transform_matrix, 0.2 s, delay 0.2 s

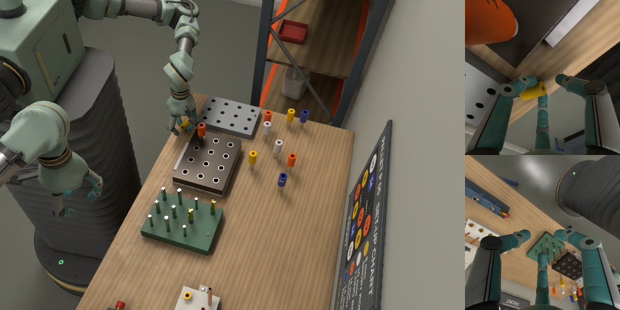R 280 -353 280, 0 0 -100, 0 100 0, 45, tips 0 -31 146, 26 15 146, -26 15 146. L 386 130 28, 0 0 -100, -39 -92 0, 33, tips 0 33 146, 18 -9 150, -18 -10 151. Base. Camera 662 -761 1041, -7 62 -78, 98 17 5
right matrix: -1.000 0.000 -0.003 0.280 0.000 1.000 0.000 -0.353 0.003 0.000 -1.000 0.280; gripper: 0.045; thumb: 0.000 -0.031 0.146; index: 0.026 0.015 0.146; middle: -0.026 0.015 0.146
left matrix: 0.921 -0.388 -0.003 0.386 -0.388 -0.921 0.000 0.130 -0.003 0.001 -1.000 0.028; gripper: 0.033; thumb: 0.000 0.033 0.146; index: 0.018 -0.009 0.150; middle: -0.018 -0.010 0.151
base: 0.000 0.000 0.000

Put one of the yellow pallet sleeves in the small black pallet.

right matrix: -1.000 0.000 -0.001 0.281 0.000 1.000 -0.001 -0.353 0.001 -0.001 -1.000 0.280; index: 0.026 0.015 0.147; middle: -0.026 0.015 0.147
left matrix: 0.922 -0.388 -0.003 0.386 -0.388 -0.922 0.000 0.130 -0.003 0.001 -1.000 0.044; gripper: 0.018; index: 0.013 -0.008 0.149; middle: -0.013 -0.010 0.149
